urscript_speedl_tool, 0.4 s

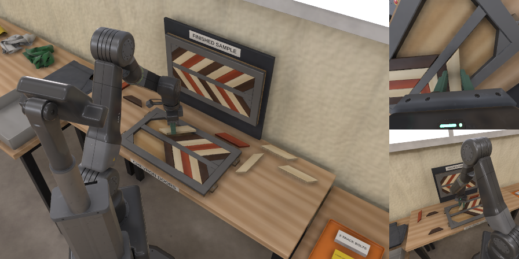R -102 1072 1089, 0 100 0, -14 0 99, 30. Base. Camera 1124, -1 70 71, 100 1 0

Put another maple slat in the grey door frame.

speedl(in_tool([0.000, -0.001, 0.007, 0.00, 0.00, 0.00]), a=5)
rq_move(208)
set_base([0.000, 0.000, 0.000])
